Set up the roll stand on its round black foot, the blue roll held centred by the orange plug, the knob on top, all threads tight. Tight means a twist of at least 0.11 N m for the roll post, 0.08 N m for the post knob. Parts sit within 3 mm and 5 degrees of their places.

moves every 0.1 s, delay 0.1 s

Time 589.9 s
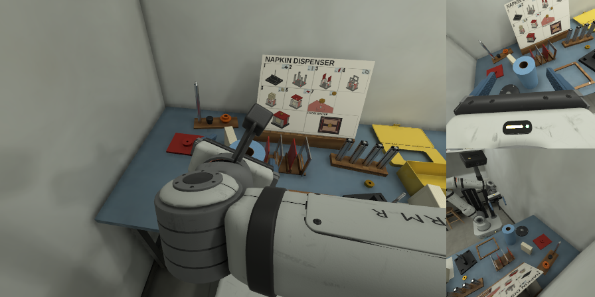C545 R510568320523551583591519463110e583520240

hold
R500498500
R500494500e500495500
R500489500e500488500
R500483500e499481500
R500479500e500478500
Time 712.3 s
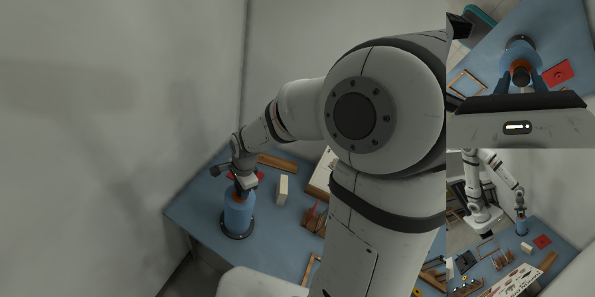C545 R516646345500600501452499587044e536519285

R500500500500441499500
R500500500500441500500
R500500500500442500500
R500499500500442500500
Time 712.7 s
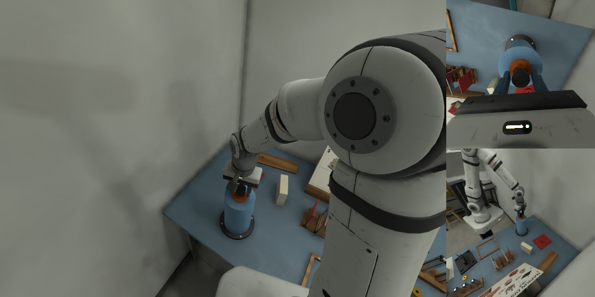C545 R516646345500600501403500524044e536518285

R499499500500441499500
R500500500500441499500
R500500499500442499500
R500500499499442500500
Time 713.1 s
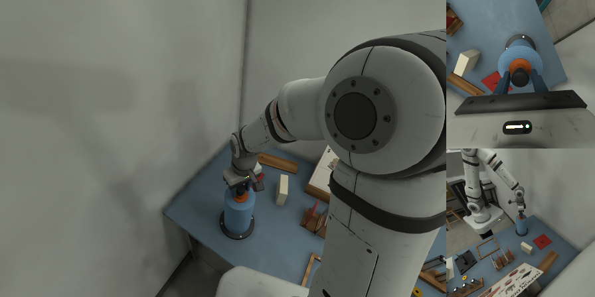C545 R516646345500600501416500446044e536519285

R500500500499442500500
R500500501500441500500
R500500500500441500500
R500499499500441500500
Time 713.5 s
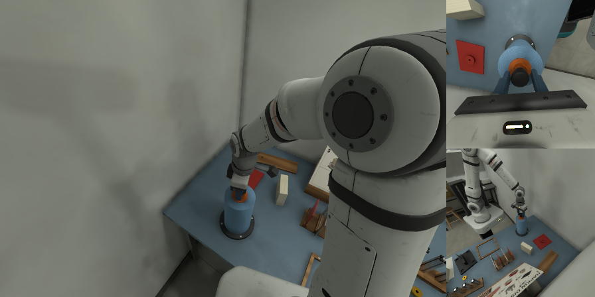C545 R516646345499600500481499402044e536519286

R500500499500442500500
R500500500500442500500
R501500500500442499500
R500500500500441499500
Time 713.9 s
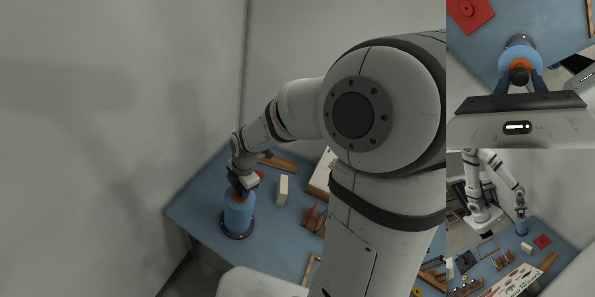C545 R516646345500600499566500425044e536519286

R500500500500441500500
R500500500500445500500
R501500500500465500500
R500500500500485500500
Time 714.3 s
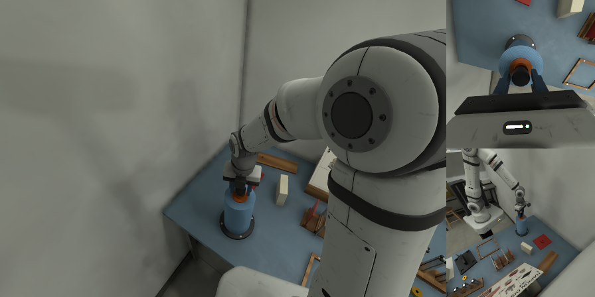C545 R516646345500600499599499486044e536519286

hold
R500499500500500500484
hold
hold
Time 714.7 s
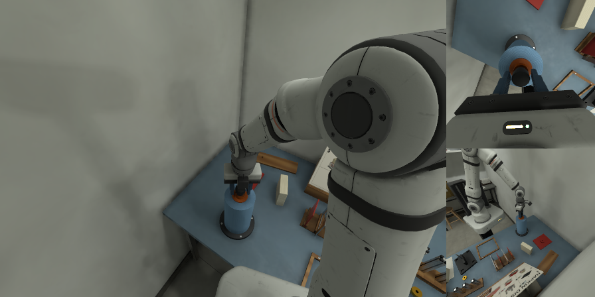C545 R516646345501600500600499499043e536519286

hold
R500500500500504500500
R500500500500523500500
R500500500500543500500
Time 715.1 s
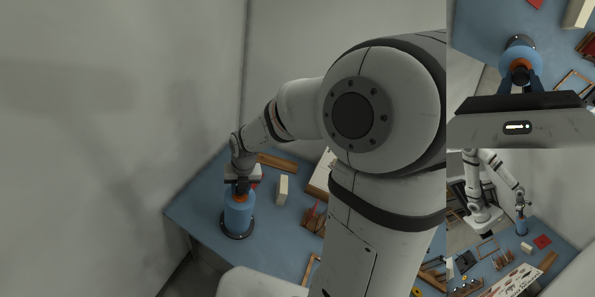C545 R516646345501600500600499495034e536519286

R500500500500555500500
R500500500500557500500
R500500500501557500500
R500500499501557500500
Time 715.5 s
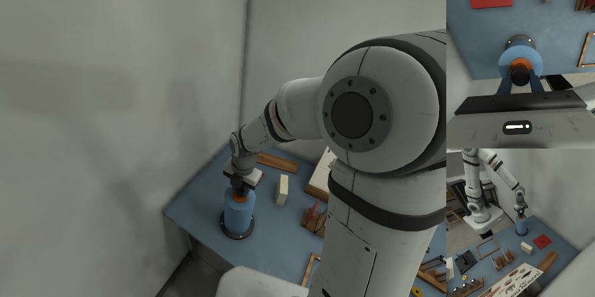C545 R516646345500600499570499428034e536519286

R501500499500557500500
R501500499500558501500
R501500499501558501500
R501500499501557500500
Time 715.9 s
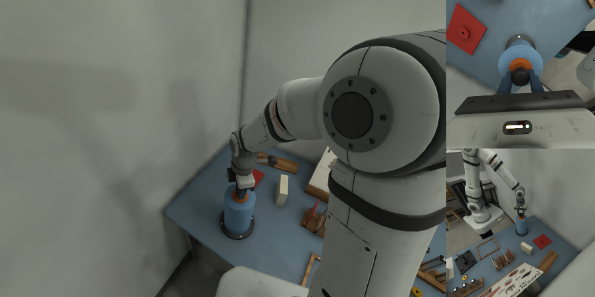C545 R516646345499600499497499400034e536519286

R501500499500557500500
R501500498500557500500
R501500498500558500500
R501500498500558500500
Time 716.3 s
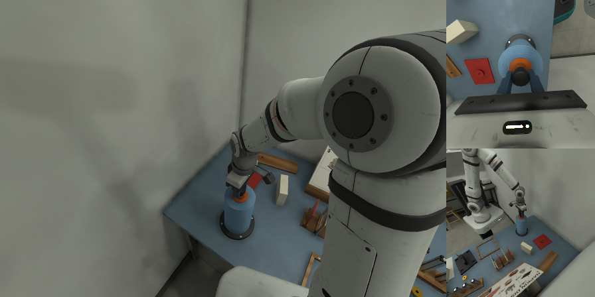C545 R516646346499600500426500432034e536519285

R501500498500558500500
R500500498500557500500
R500500497500557500500
R500500497500557500500
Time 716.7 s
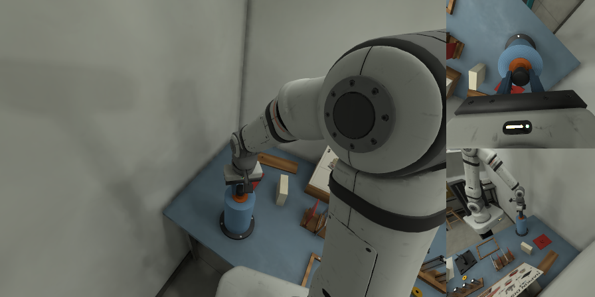C545 R516646346500600501400500506034e536519285

R500500497500557500500
R500500497500557500500
R499500498500558501500
R499500498500558501500
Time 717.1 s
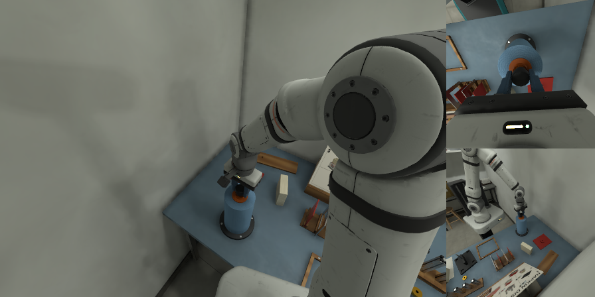C545 R516646346501600501435500576034e536519285

R499500498500557501500
R499500498500556501500
R499500498500552501500
R499500499500546500500
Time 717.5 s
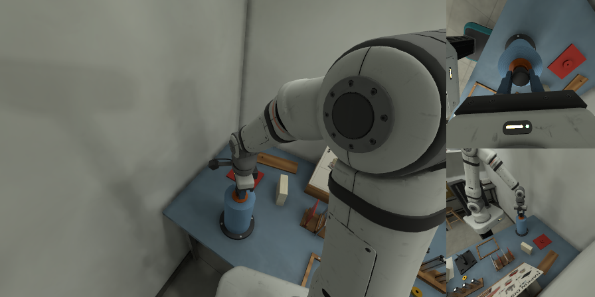C545 R516646345501600500508500600034e536519285

R499500499500538500500
R499500499500532500500
R499500499501528500500
R499500499501524500500
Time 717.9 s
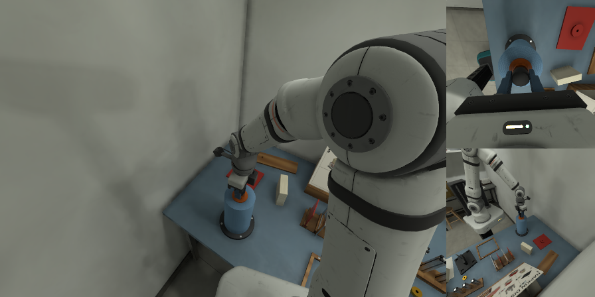C545 R516646345501600500552500586034e536519286

R499500499500520500500
R499500499500516500500
R500500499500511500500
hold
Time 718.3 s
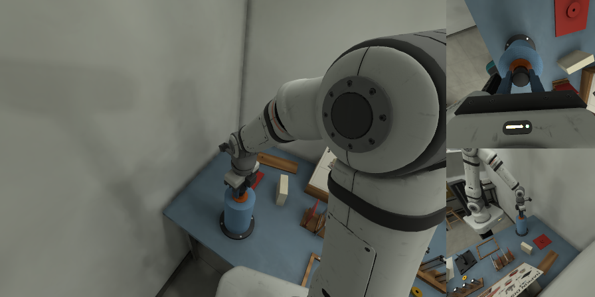C545 R516646345501600500575499566035e536519285

hold
hold
R500500499500501500518
hold
hold
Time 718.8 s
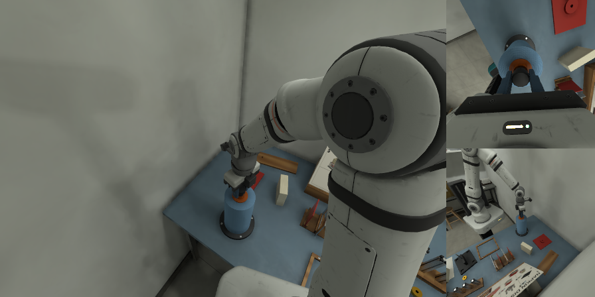C545 R516646345501600500576499564037e536519286

hold
R500500500
hold
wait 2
R501490500
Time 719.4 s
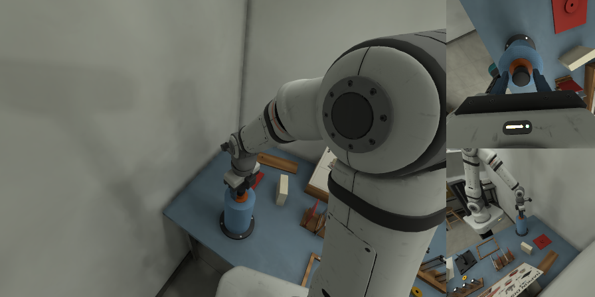C545 R516647345501600500577499564052e536519286

R503479501500500501540
R509469503503501503540
R515467506506503505540
R521472509509506508540
